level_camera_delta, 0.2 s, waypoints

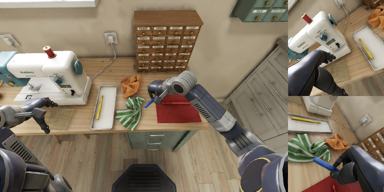R 51 548 366, -1 100 0, -68 0 73, 2, tips 15 35 124, 16 59 125, 6 45 63, -11 43 56, -22 42 51. L -379 474 225, 0 100 0, 17 0 -99, 96, tips 15 12 123, 21 -106 124, 4 -106 125, -13 -107 122, -28 -104 102. Base. Head 0 55. Camera 904, 0 82 57, 100 0 0

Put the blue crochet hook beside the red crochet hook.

R555513505500529499499t501514495i502486495m500499501r500500500l500500500 L500500500500500501500 B500500500
